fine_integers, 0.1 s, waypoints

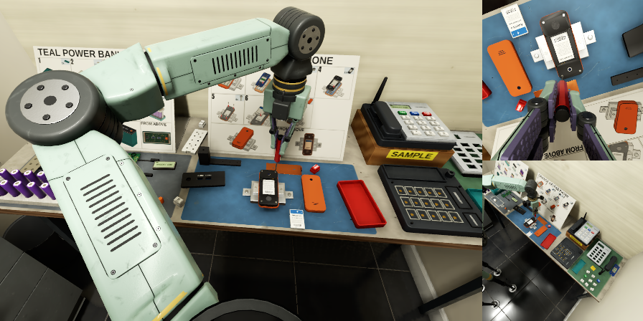R 676 -60 944, 1 0 -100, 34 94 0, 13. Base. Head 4 45. Camera 237 5 1320, 70 5 -71, 6 -100 0
67625,-5987,94377,5369,30865,35,1251,0,0,0,650,7891

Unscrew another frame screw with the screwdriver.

67521,-6097,94077,-6289,30786,10,5,73,11,-3,624,7885
